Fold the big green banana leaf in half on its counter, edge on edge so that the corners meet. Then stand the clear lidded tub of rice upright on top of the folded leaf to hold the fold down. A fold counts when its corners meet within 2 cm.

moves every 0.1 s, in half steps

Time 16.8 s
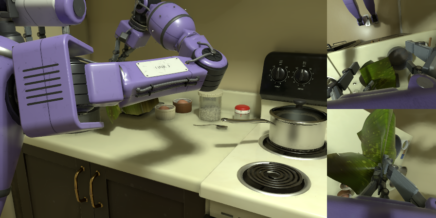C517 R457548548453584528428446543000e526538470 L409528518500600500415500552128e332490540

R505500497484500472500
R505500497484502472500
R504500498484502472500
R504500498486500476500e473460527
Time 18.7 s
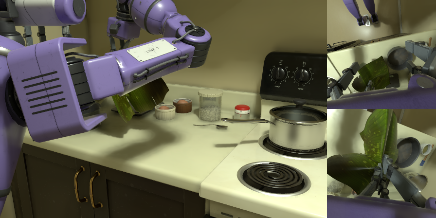C517 R458549547479597513417476549000e517526479 L409528518500600500415500552128e332490540

R500500500495522503500
R500500500489548507500
R500500500484572510500
R500500500481590511500
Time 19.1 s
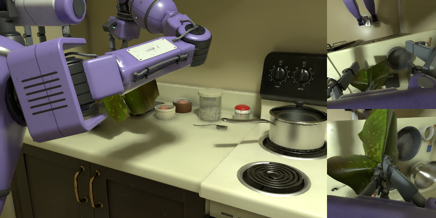C517 R458549547479597512445478581000e518525479 L409528518500600500415500552128e332490540

R502500501479600511500
R500498500477604513500
R500500500478604516500
R500500500479604514500e506478489
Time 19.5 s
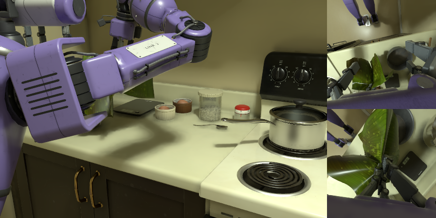C517 R458549547479597512520492598000e518522478 L409528518500600500415500552128e332490540

R501500498477604513500
R500498500479606514500
R500500500479606514500
R500500500476604514500
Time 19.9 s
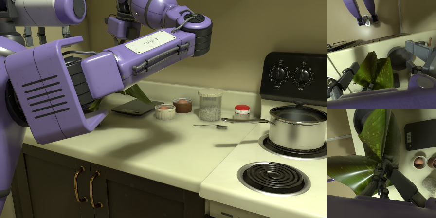C517 R458549547479597513578508562000e518518476 L409528518500600500415500552128e332491540

R500498500476604514500
R500500500479602514500
R500500500481596511500
R500500500481586511500e498478493
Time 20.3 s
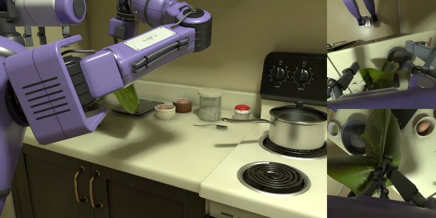C517 R458549547480597512595523480000e518515475 L409528518500600500415500552128e332491540

R500498500485568509500
R500500500491550508500
R500506500500526516500
R502510501510508523500
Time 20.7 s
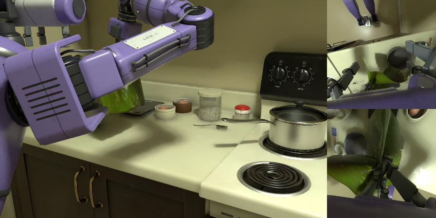C517 R458549547474595516582530452000e520513472 L409528518500600500415500552128e332491540

R503514502515500527500
R502514504516500528500
R500516503516500528500
R500514503516500528500
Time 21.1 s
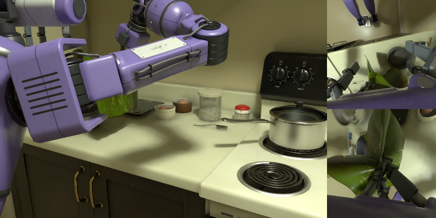C517 R458553548455585526574552456000e527522464 L409528518500600500415500552128e332491540

R502514504516498528500
R503514502517500526500
R502514501516500525500
R502510501514500524500
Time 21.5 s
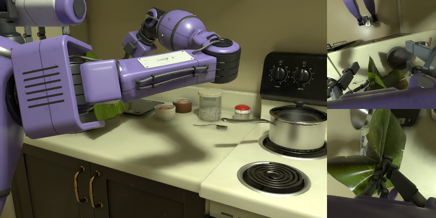C517 R459556549440572536562570464000e533532455 L409528518500600500415500552128e332491540

R500506503509500517500
R499504502
hold
hold
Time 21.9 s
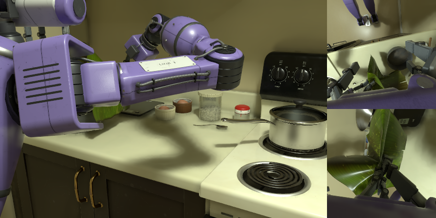C517 R458556549436567538558574466000e534536452 L409528518500600500415500552128e332491540

hold
hold
hold
hold
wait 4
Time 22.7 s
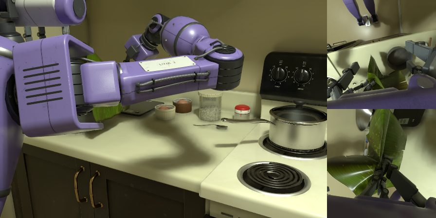C517 R459556549436567538558574466000e534536452 L409528518500600500415500552128e332491540

R501536498505500509500
R503568500509500517500
R504574498509500517500
R507558498509500515500
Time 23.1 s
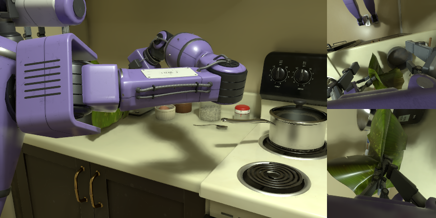C517 R459567549430559541551581470000e536545448 L409528518500600500415500552128e332491540

R525544484
R547534469
R562530460
R566534461 L501500498
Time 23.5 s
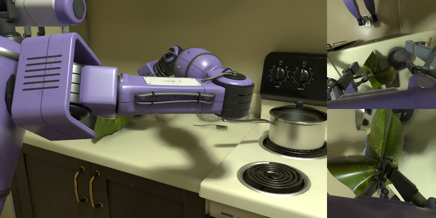C517 R468575543429556542548583472000e538550437 L409528518500600500415500552128e332491540

R562540462498500496500
R556544468495500491500e505492461
R549548470493500489500e503490470
R544554473491500488500e503492477
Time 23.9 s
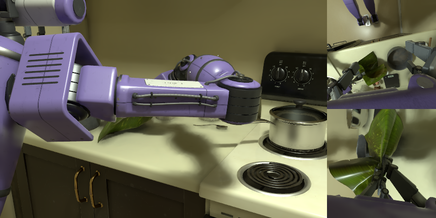C517 R480585536432560541552580469000e539550428 L409528518500600500415500552128e332490540

R532560479491500485500
R521556489491500485500
R512550494493500487500
R505542497493500489500
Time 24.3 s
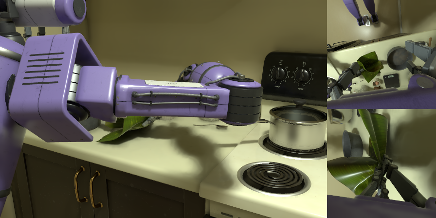C517 R486597533438569537560572465000e539550427 L409528518500600500415500552128e332491540

R502526497
R501512498498500496500
hold
hold
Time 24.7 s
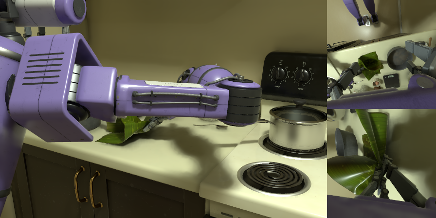C517 R486601532440572535562570464000e539551428 L409528518500600500415500552128e332491540

hold
hold
hold
R500500500500500500540
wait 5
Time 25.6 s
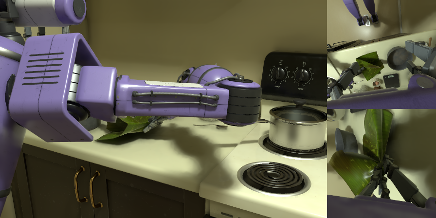C517 R486601532440572535562570464000e539551428 L409528518500600500415500552128e332491540

hold
hold
hold
hold
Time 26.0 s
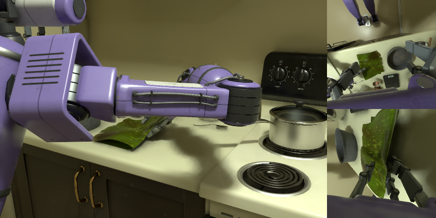C517 R486601532440572535562569463040e539551428 L409528518500600500415500552128e332491540

hold
hold
hold
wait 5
R523486487498500499500
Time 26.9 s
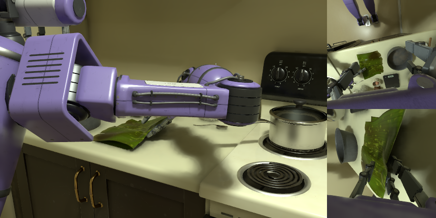C517 R486601532440572535562569464040e539551428 L409528518500600500415500552128e332491540

R544470476497500495500
R546458483494500488500
R537456498489500481500
R525456520486500476500
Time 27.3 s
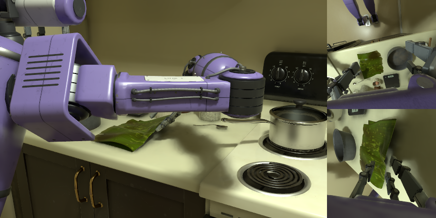C517 R495593529446578532567562460040e540544426 L409528518500600500415500552128e332491540

R514460534482500471500
R506470541481500470500
R502480542481500470500
R498490542482500468500
